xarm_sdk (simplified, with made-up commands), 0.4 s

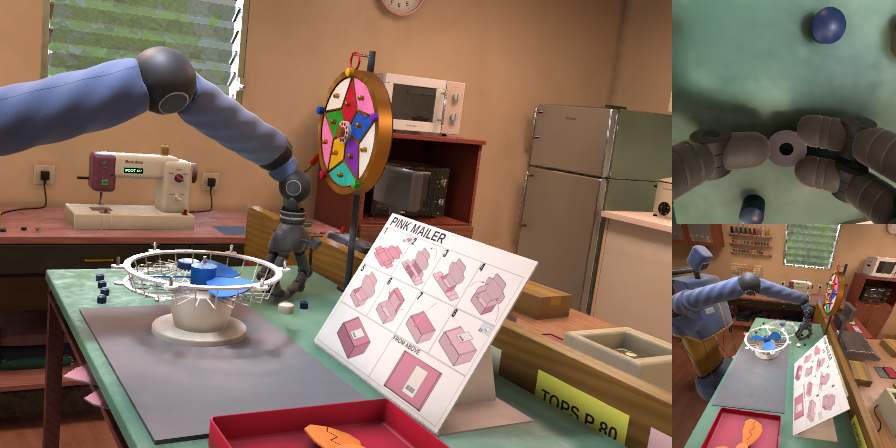R 890 192 869, 0 0 -100, -75 -66 0, 17, tips 0 -21 158, 15 18 160, -15 19 160. Base. Camera 639 -1498 1333, 20 97 -16, 98 -19 10
arm.set_servo_cartesian([889.6, 192.2, 868.5, 179.9, 0.0, -49.0])
arm.set_gripper_position(93)
arm.move_thumb(0.0, -20.9, 158.0)
arm.move_index(15.2, 17.6, 159.6)
arm.move_middle(-15.2, 18.7, 159.7)
base.move(0.0, 0.0, 0.0)

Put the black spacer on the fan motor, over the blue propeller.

arm.set_servo_cartesian([883.0, 183.9, 947.9, 179.9, 0.0, -49.0])
arm.set_gripper_position(77)
arm.move_thumb(0.0, -19.1, 157.3)
arm.move_index(15.2, 17.3, 159.1)
arm.move_middle(-15.2, 17.6, 159.5)
base.move(0.1, 0.0, 0.0)
